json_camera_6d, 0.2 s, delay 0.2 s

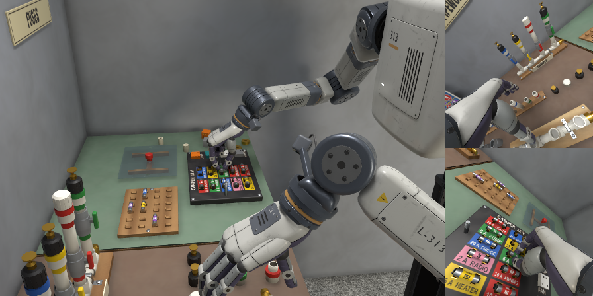R -4 53 1198, 0 89 46, -100 2 -3, 0, tips 15 36 123, 17 56 126, 6 45 63, -10 42 56, -22 42 51. L 38 189 564, 0 89 45, 99 -5 10, 96, tips 15 12 123, 21 -106 124, 4 -106 125, -13 -107 122, -28 -104 102. Base. Camera 629, 0 -89 -46
{"right": {"position": [-0.004, 0.053, 1.198], "rotation": [0.035, 0.457, -0.889, -0.999, 0.017, -0.030], "gripper": 0.000, "thumb": [0.015, 0.036, 0.123], "index": [0.017, 0.056, 0.126], "middle": [0.006, 0.045, 0.063], "ring": [-0.010, 0.042, 0.056], "little": [-0.022, 0.042, 0.051]}, "left": {"position": [0.038, 0.189, 0.564], "rotation": [-0.115, -0.446, 0.888, 0.993, -0.053, 0.102], "gripper": 0.096, "thumb": [0.015, 0.012, 0.123], "index": [0.021, -0.106, 0.124], "middle": [0.004, -0.106, 0.125], "ring": [-0.013, -0.107, 0.122], "little": [-0.028, -0.104, 0.102]}, "base": [0.000, 0.000, 0.000]}

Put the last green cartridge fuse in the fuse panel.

{"right": {"position": [-0.003, 0.054, 1.199], "rotation": [0.031, 0.457, -0.889, -1.000, 0.016, -0.026], "gripper": 0.006, "thumb": [0.015, 0.032, 0.124], "index": [0.016, 0.060, 0.126], "middle": [0.006, 0.045, 0.063], "ring": [-0.010, 0.042, 0.056], "little": [-0.022, 0.042, 0.051]}, "left": {"position": [0.038, 0.189, 0.564], "rotation": [-0.115, -0.446, 0.888, 0.993, -0.053, 0.102], "gripper": 0.096, "thumb": [0.015, 0.012, 0.123], "index": [0.021, -0.106, 0.124], "middle": [0.004, -0.106, 0.125], "ring": [-0.013, -0.107, 0.122], "little": [-0.028, -0.104, 0.102]}, "base": [0.000, 0.000, 0.000]}
